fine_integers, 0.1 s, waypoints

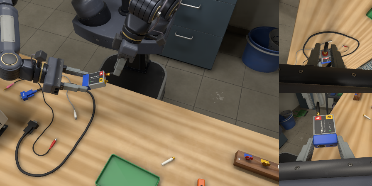R 541 60 946, -34 85 -41, 93 37 0, 49. L 481 159 981, 34 -28 -90, 92 30 25, 22. Camera 960 388 1605, -54 -17 -82, -32 95 1
54131,6001,94646,-11619,-17163,-7508,4908,48095,15882,98077,16282,21381,-269,2199

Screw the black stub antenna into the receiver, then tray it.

54125,5972,94620,-11610,-17154,-7513,3917,48132,15896,97900,15598,19906,-1917,2199
